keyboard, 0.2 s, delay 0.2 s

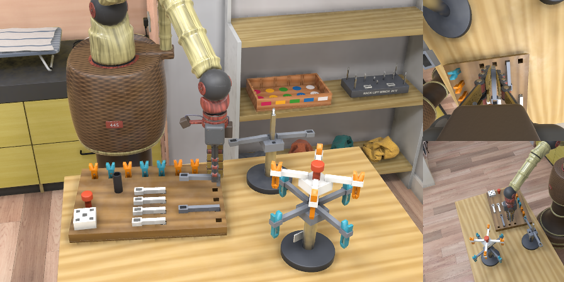R 8 941 1303, 0 100 -1, -2 -1 -100, 11. Camera 1059, 0 54 84, 100 0 0

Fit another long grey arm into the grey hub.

> d19 r36 w20 e8 x4
